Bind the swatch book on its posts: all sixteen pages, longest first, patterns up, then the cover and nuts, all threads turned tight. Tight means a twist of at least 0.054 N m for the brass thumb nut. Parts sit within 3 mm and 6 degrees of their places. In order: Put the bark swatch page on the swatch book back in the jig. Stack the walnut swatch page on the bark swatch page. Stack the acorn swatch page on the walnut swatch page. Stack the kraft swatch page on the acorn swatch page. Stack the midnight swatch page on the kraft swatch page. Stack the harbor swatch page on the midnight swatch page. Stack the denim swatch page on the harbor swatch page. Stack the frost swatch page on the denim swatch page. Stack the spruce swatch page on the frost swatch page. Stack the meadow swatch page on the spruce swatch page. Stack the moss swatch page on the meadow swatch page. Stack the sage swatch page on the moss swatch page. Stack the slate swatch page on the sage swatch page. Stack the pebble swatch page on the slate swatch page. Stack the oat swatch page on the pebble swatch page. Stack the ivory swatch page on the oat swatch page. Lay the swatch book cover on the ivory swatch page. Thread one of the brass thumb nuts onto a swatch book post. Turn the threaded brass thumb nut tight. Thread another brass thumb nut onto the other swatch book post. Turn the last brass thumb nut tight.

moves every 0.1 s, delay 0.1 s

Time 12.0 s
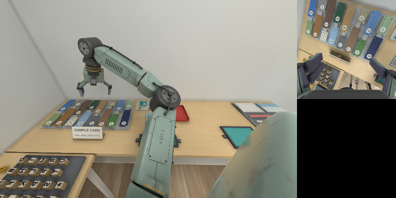C535 R428574368475596509592521533120e516556327 E463535

B540533423
B539532424
B535529432
B532527437
B529525443
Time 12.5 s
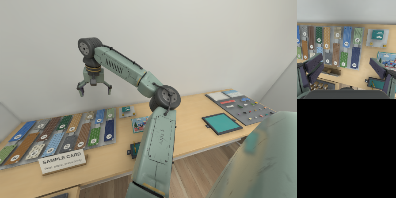C535 R428574368475596509592521533120e516556327 E463535

B525522451
B520518461
B515514469
B510509480
B505504489
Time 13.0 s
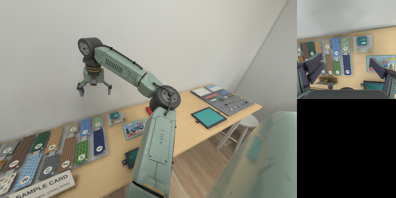C535 R428575368475596509592521533120e516556326 E463535

hold
hold
hold
hold
hold
